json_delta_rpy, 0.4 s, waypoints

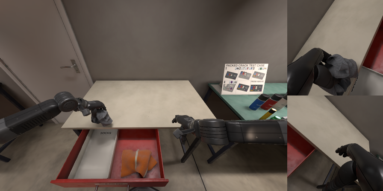R 368 -189 248, 6 1 -100, 99 13 6, 96, tips 15 -13 123, 21 106 124, 4 107 125, -12 107 121, -28 105 102. L 485 258 237, 0 0 -100, -83 56 0, 16, tips 15 -30 124, 21 -61 125, 4 -61 125, -13 -56 122, -28 -58 110. Base. Camera 95 -1 712, 78 -1 -63, -2 -100 0

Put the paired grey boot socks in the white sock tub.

{"right": {"position": {"x": -0.8, "y": 0.3, "z": 0.4}, "thumb": {"thumb_x": -0.3, "thumb_y": 0.9, "thumb_z": -0.1}, "index": {"index_x": 0.1, "index_y": 0.4, "index_z": 0.1}, "middle": {"middle_x": 0.1, "middle_y": 0.7, "middle_z": 0.0}, "ring": {"ring_x": -0.2, "ring_y": 0.1, "ring_z": -0.2}, "little": {"little_x": 0.1, "little_y": 0.3, "little_z": 0.4}}, "left": {"position": {"x": -112.4, "y": 21.4, "z": -19.4}, "rotation": {"roll": 0.1, "pitch": 0.5, "yaw": 7.7}, "grip": 0.15, "thumb": {"thumb_x": -0.3, "thumb_y": -0.7, "thumb_z": 0.3}, "index": {"index_x": 0.0, "index_y": 0.8, "index_z": -0.4}, "middle": {"middle_x": 0.0, "middle_y": 0.2, "middle_z": 0.0}, "ring": {"ring_x": 0.1, "ring_y": 0.1, "ring_z": -0.2}, "little": {"little_x": 0.2, "little_y": 0.3, "little_z": 0.0}}, "base": {"forward": -0.1, "left": 0.0, "turn_left": 0.0}}
